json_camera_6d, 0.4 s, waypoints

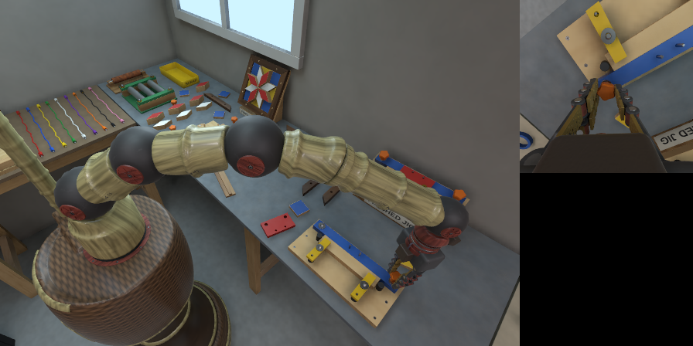R 380 284 758, 2 70 71, -24 -69 68, 29. Base. Camera 820, -1 -70 -71
{"arm": {"position": [0.380, 0.284, 0.758], "rotation": [-0.971, 0.182, -0.159, -0.241, -0.688, 0.684], "gripper": 0.029}, "base": [0.000, 0.000, 0.000]}

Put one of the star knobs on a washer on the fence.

{"arm": {"position": [0.380, 0.284, 0.758], "rotation": [-0.980, 0.153, -0.127, -0.198, -0.696, 0.690], "gripper": 0.039}, "base": [0.000, 0.000, 0.000]}
